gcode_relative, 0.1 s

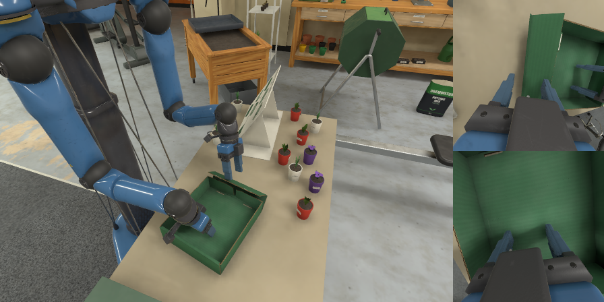R 451 -105 819, 1 34 -94, 100 -3 0, 70. L 451 105 897, 26 -23 -94, -8 -97 21, 57. Base. Camera 792 -466 1573, -41 64 -65, 85 52 -3

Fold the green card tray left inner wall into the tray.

T2 G91 G1 X-0.4 Y-11.4 Z-7.6 A-0.9 B0.4 C-0.6 S57.7
